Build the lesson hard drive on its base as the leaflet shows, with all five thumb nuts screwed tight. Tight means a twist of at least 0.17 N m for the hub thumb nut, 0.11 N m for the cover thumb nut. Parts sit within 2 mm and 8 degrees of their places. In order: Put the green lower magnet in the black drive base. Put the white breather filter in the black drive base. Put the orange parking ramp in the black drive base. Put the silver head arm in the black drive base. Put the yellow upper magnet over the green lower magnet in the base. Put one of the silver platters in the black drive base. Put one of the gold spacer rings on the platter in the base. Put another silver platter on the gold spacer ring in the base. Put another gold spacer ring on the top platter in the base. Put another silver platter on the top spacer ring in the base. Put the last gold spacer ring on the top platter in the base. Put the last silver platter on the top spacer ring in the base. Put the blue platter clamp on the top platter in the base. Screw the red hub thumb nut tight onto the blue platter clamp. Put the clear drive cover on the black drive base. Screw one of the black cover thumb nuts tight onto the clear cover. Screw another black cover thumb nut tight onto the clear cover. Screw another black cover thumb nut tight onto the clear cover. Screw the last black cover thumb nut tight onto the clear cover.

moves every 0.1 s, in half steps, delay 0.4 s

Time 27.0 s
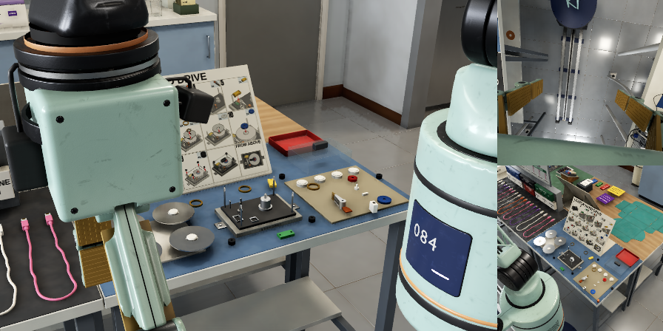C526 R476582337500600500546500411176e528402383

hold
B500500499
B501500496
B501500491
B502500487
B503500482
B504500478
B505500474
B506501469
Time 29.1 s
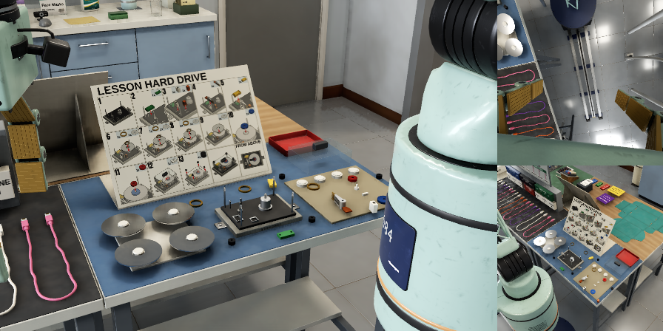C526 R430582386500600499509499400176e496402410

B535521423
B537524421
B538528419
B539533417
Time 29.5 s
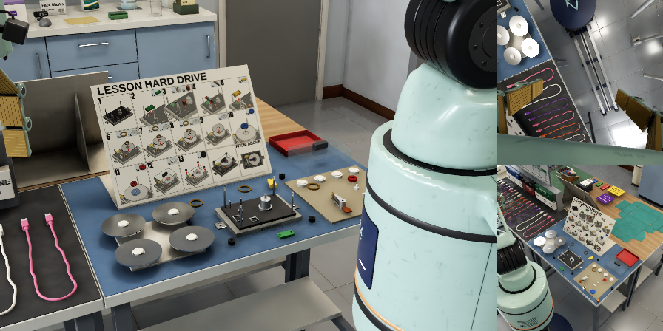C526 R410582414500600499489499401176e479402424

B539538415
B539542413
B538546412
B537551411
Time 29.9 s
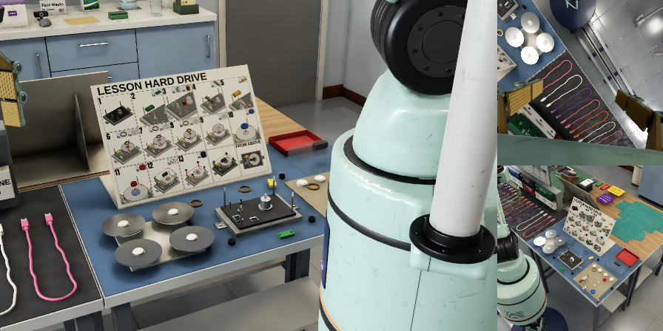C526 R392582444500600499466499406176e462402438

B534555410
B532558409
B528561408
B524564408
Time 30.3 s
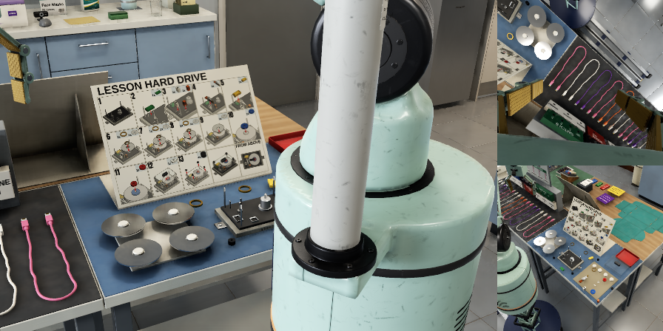C526 R381582475500600499444499417176e446402452

B520566408
B516567408
B511567408
B507566409
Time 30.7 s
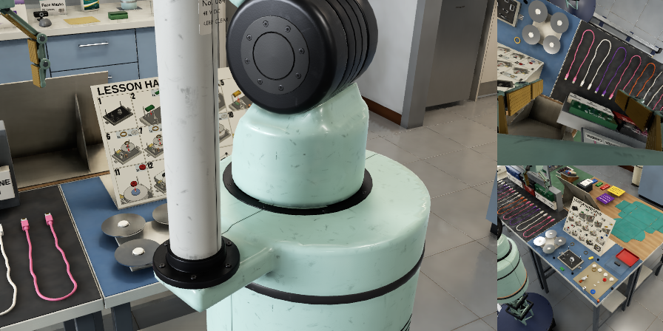C526 R377582502500600499424499435176e434403463

B502565409
B498564410
B494561411
B490558413
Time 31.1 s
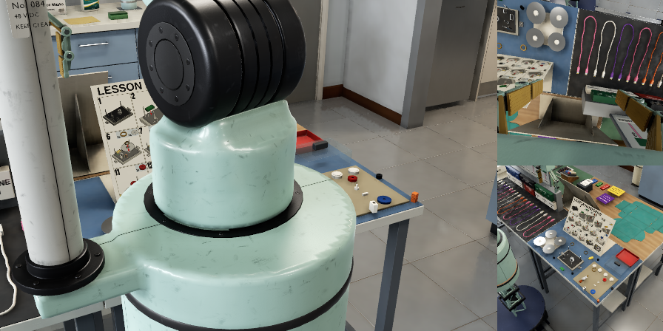C526 R383582522499600499410499457176e428402469

B487554414
B485551416
B483547418
B482543420
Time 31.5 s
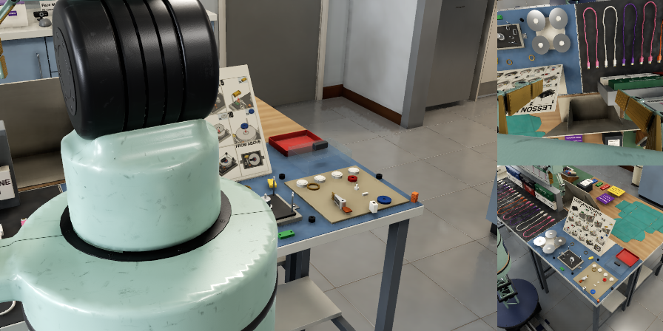C526 R395582533499600499402499478176e427402470

B481538423
B480533426
B480529428
B481526431
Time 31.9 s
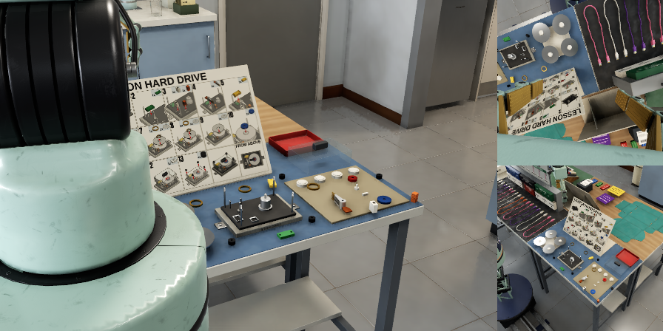C526 R418582536499600500400499505176e432402468

B482523434
B483519437
B484516440
B485513444
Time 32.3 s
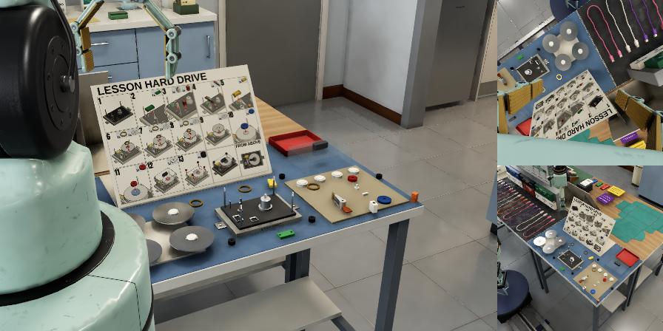C526 R438582533499600500403499523176e438402464

B487511448
B489509452
B490507456
B491506460
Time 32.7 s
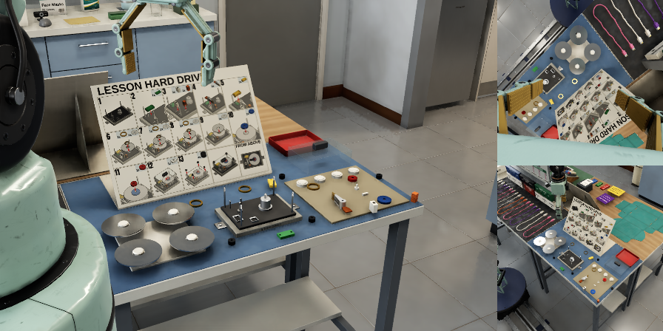C526 R461582524499600500409499542176e449402455

B492505464
B494503468
B495502472
B496502476
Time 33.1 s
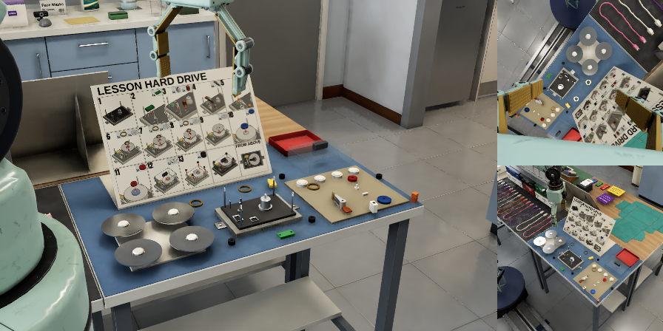C526 R478582516499600500416499554176e456402449

B497502480
B498501485
B498501490
B499501495
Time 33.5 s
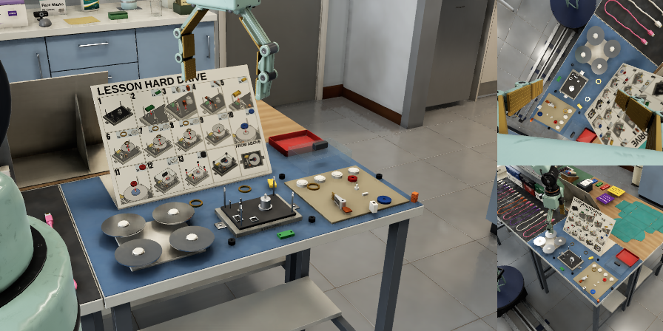C526 R489582509499600500420499560176e462402445

hold
hold
hold
hold
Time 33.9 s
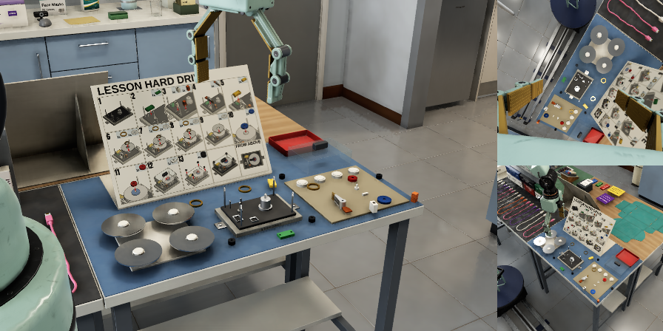C526 R493582507500600500422499563176e464402443

R508512498500490500460
R518526496500478500460
R536552492500460500460
R552572488500444500460
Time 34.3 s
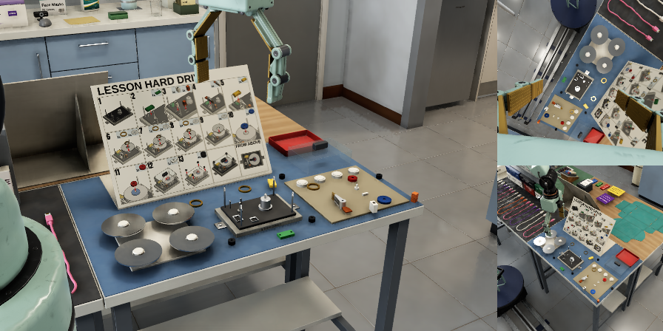C526 R493582507500600500422500563176e464402444

R562586484500432500460
R564590484502428500460
R562592482502428498460
R564594484502428496460
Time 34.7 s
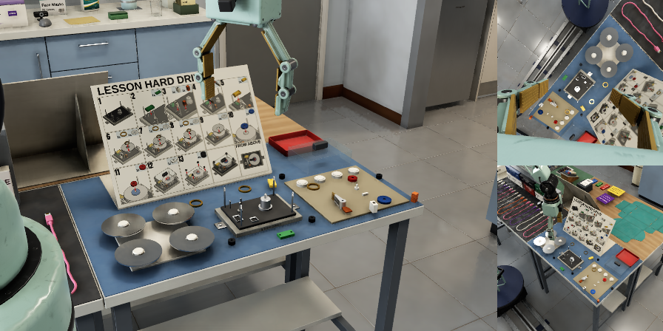C526 R500592505500600500408500540141e471408449

R558600486502434496460
R550604486502444498460
R538610490502458498465
R526612494502472496500
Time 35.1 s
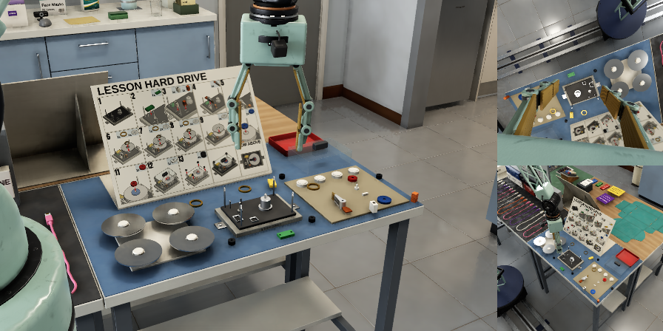C526 R513611503499600499401499488096e486421457

R512604496502486496500
R504590498
R500566500
R498542500
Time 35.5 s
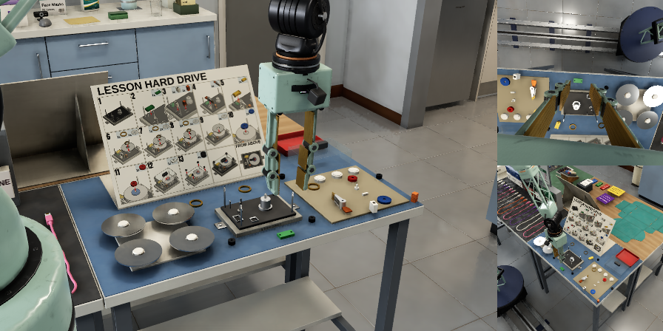C526 R521633501498600499410498457046e499439466

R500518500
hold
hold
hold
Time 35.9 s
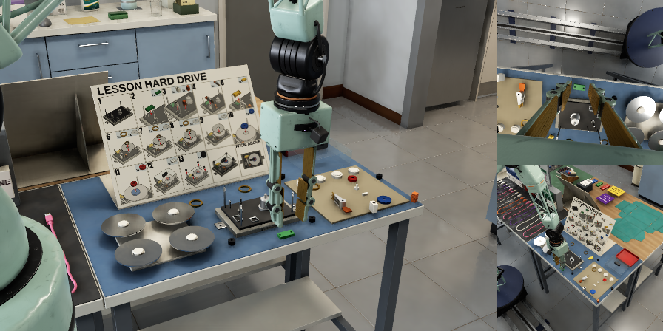C526 R522648501499600499411499455046e503451473

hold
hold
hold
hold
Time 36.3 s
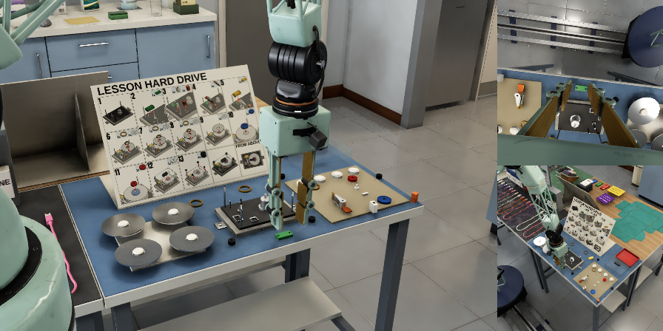C526 R522649500500600500411500455046e503451473

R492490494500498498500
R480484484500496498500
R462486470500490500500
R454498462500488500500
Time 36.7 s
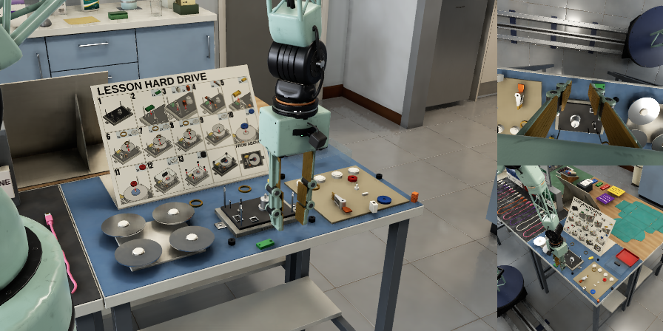C526 R522649500500600500411500455046e503451473

R462510470500490500500
R478514482
R492512494498498502500
hold
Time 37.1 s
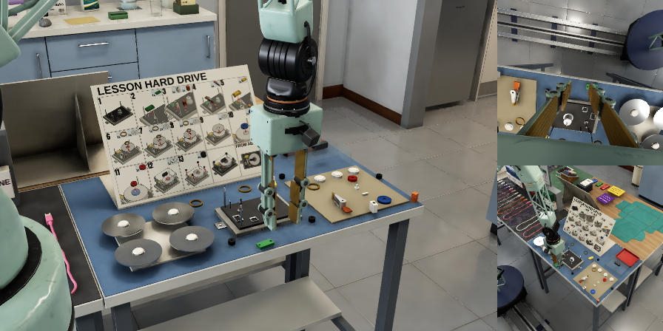C526 R515647495501600501413501450046e500447472

hold
hold
hold
R500492498
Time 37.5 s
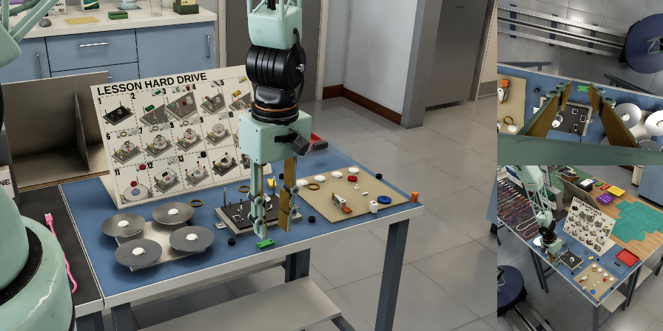C526 R512649493501600501415501448046e500448474

R498486496500498500500
R494490494500496500500
R490500492500494500500
R492510494
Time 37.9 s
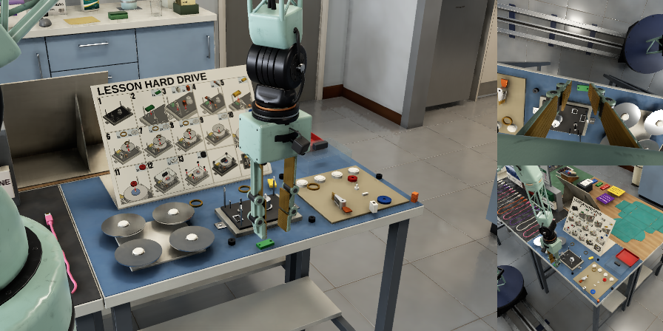C526 R512648493500600500415500448046e500448473

R496512496
hold
R500504500
hold
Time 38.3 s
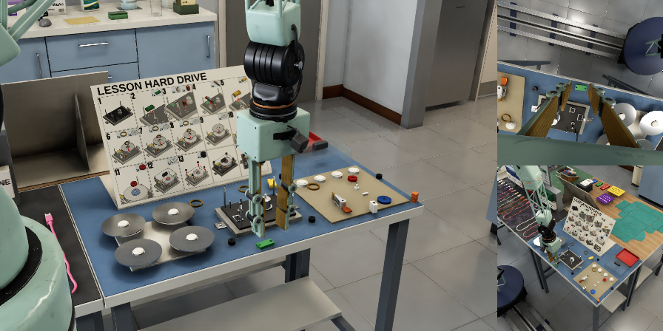C526 R511648491500600500416500445046e499447473

hold
hold
hold
R500512500
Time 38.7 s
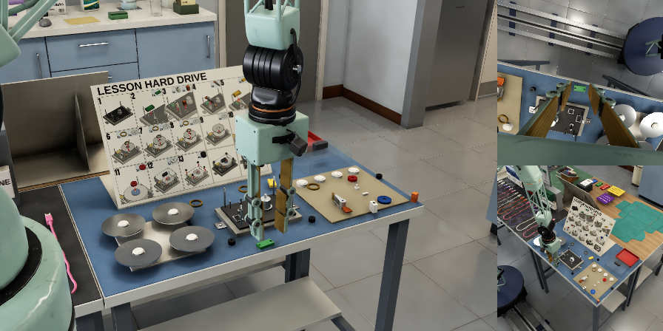C526 R511649491500600500416500445046e499448474

R500524500
R500534500
R498534500500498500500
R498530498
R500522498
R500510498
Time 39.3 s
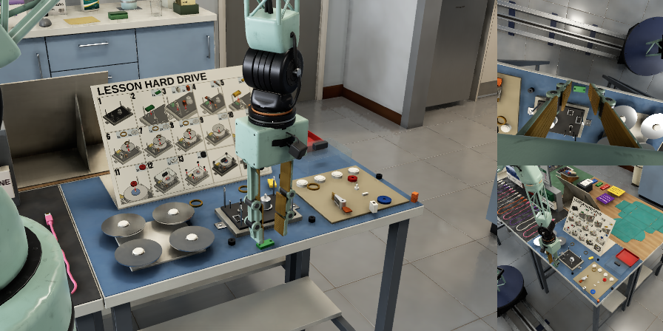C526 R511652491500600500416500445046e501452476

hold
hold
R500500500
R500502500500500500476
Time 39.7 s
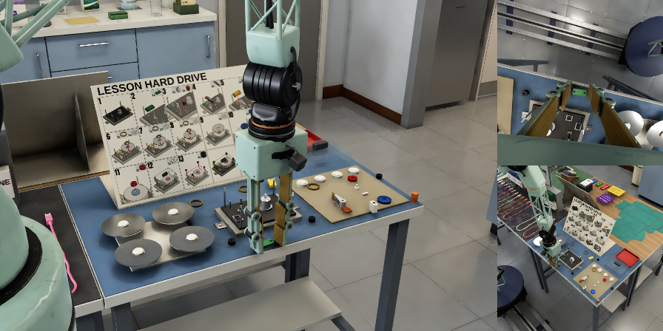C526 R511658491500600500417500445046e502456478

hold
R500500500
hold
hold
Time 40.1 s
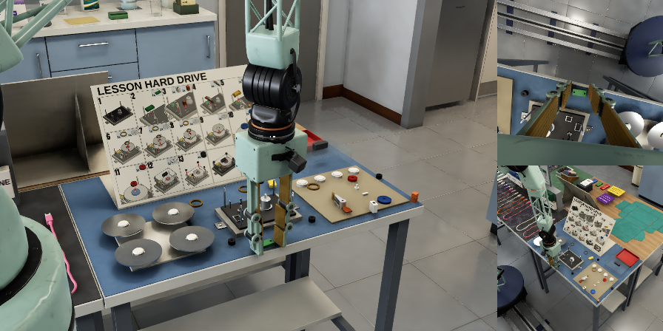C526 R511658491500600500417500445046e502456478

hold
hold
hold
R500486500
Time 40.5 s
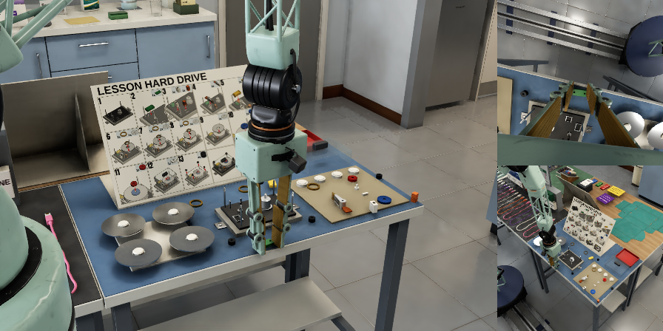C526 R511658491500600500417500445034e502456478

R500468502
R496438508500502500500
R490420520
R478418540498504502500
R468432562498506502500
R458458582498506502500
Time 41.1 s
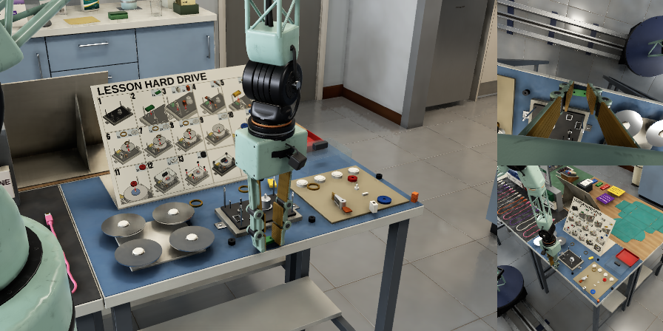C526 R511653491500600500417500445034e500450475

R452478590500506500500
R452496592500508500500
R456504586502508500500
R464512568504506502500
